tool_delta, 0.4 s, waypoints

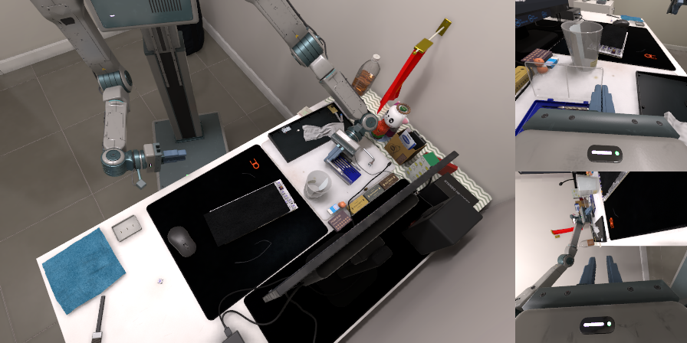R -213 835 484, 91 28 32, -27 96 -6, 20. L 330 929 535, -69 38 -62, -67 0 75, 1. Camera 1720, 5 89 46, 100 -6 0

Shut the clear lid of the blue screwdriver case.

R500500500500500500499 L501500506501479499503
